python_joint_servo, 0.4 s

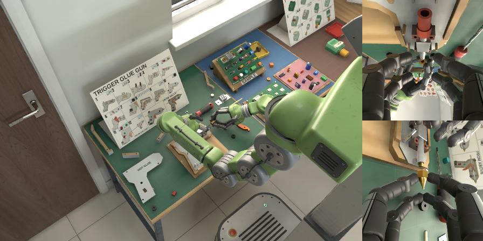R joints -6 -23 35 63 70 -50 -29, 508 -6 778, 55 64 -54, 71 -1 70, 10, tips 18 -12 146, 18 14 146, -18 6 146, -18 -5 146. L joints 8 12 5 74 86 -120 -144, 503 82 819, 0 -71 -70, 100 0 0, 31, tips 18 23 147, 18 -24 147, -18 -23 147, -18 23 147. Torso joints 753. Base. Camera -98 654 2009, 47 -35 -81, -61 -79 0
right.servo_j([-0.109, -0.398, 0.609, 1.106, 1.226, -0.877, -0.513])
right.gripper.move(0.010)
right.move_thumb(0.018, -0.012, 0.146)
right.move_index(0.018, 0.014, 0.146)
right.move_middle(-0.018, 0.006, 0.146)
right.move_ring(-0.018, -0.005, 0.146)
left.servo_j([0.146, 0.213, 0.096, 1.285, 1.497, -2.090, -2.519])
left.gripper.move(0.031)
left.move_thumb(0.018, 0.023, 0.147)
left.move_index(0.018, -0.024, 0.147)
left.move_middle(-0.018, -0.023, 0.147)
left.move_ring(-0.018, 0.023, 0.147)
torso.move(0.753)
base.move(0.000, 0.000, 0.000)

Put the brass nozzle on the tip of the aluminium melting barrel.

right.gripper.move(0.000)
right.move_thumb(0.018, -0.006, 0.144)
right.move_index(0.018, 0.006, 0.143)
right.move_middle(-0.018, -0.003, 0.142)
right.move_ring(-0.018, 0.004, 0.142)
left.servo_j([0.147, 0.226, 0.068, 1.253, 1.452, -2.028, -2.588])
left.gripper.move(0.020)
left.move_thumb(0.018, 0.018, 0.147)
left.move_index(0.018, -0.018, 0.146)
left.move_middle(-0.018, -0.018, 0.147)
left.move_ring(-0.018, 0.017, 0.147)
